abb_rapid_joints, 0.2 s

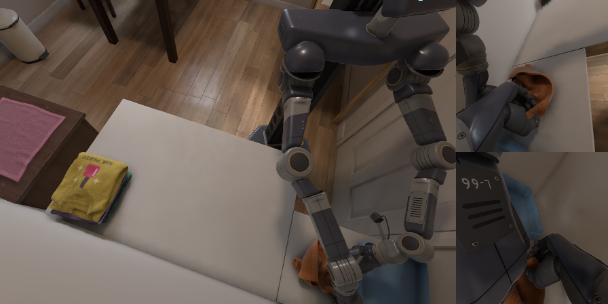R joints 7 82 -89 20 102 -48 -28, 748 -109 796, 0 0 -100, 84 55 0, 18, tips 15 33 122, 21 64 124, 4 68 125, -12 64 121, -27 66 110. L joints -4 80 -85 25 111 -59 -56, 646 -68 796, 1 0 -100, -26 97 0, 20, tips 16 -32 122, 21 -67 124, 4 -68 124, -13 -66 122, -27 -68 109. Torso joints 466. Base. Camera 573 -528 1615, -40 11 -91, 10 99 7
T_ROB_R: MoveAbsJ [7.2,81.6,-88.5,19.6,102.1,-48.5,-27.7], vmax, fine, tool0;
T_ROB_R: g_MoveTo 18.1;
T_ROB_R: Set_thumb [15.5,33.0,122.1];
T_ROB_R: Set_index [20.9,64.5,124.0];
T_ROB_R: Set_middle [3.8,67.6,124.5];
T_ROB_R: Set_ring [-12.5,64.5,121.5];
T_ROB_R: Set_little [-27.2,66.3,109.5];
T_ROB_L: MoveAbsJ [-4.0,80.4,-84.5,25.2,111.1,-59.3,-56.2], vmax, fine, tool0;
T_ROB_L: g_MoveTo 20.1;
T_ROB_L: Set_thumb [15.9,-32.4,122.4];
T_ROB_L: Set_index [20.6,-66.6,124.3];
T_ROB_L: Set_middle [3.7,-68.2,124.2];
T_ROB_L: Set_ring [-12.6,-65.8,121.6];
T_ROB_L: Set_little [-27.3,-67.6,109.4];
Set_torso [466.3];
Set_base [0.0,0.0,0.0];

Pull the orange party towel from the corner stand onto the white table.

T_ROB_R: MoveAbsJ [7.0,81.5,-88.4,19.2,102.2,-48.4,-28.0], vmax, fine, tool0;
T_ROB_R: g_MoveTo 13.9;
T_ROB_R: Set_thumb [15.5,36.0,122.1];
T_ROB_R: Set_index [20.9,62.5,124.0];
T_ROB_R: Set_middle [3.8,66.3,124.5];
T_ROB_R: Set_ring [-12.5,64.1,121.5];
T_ROB_R: Set_little [-27.2,65.0,109.5];
T_ROB_L: MoveAbsJ [-4.0,80.4,-84.6,24.8,111.1,-59.5,-56.3], vmax, fine, tool0;
T_ROB_L: g_MoveTo 11.1;
T_ROB_L: Set_thumb [15.8,-38.0,121.4];
T_ROB_L: Set_index [20.6,-63.0,124.3];
T_ROB_L: Set_middle [3.7,-65.7,124.2];
T_ROB_L: Set_ring [-12.6,-63.8,121.6];
T_ROB_L: Set_little [-27.3,-65.5,109.4];
Set_base [0.0,0.1,0.0];
